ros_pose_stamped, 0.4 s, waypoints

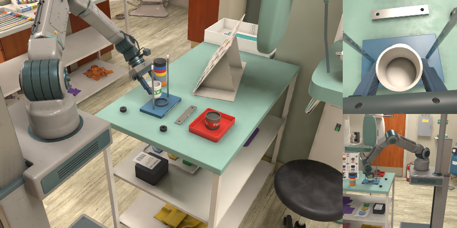R 569 -11 81, 1 -64 -77, -100 -2 1, 57. Base. Camera -455 -750 820, 69 44 -57, 54 -84 0
pose: {position: {x: 0.5689, y: -0.0107, z: 0.0807}, orientation: {x: 0.672, y: -0.656, z: 0.243, w: 0.241}}
gripper: {position: 0.0574}
base: {forward: 0.0000, left: 0.0000, turn_left: 0.000}

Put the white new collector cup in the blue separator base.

pose: {position: {x: 0.5697, y: -0.0419, z: 0.0687}, orientation: {x: 0.673, y: -0.656, z: 0.243, w: 0.240}}
gripper: {position: 0.0452}
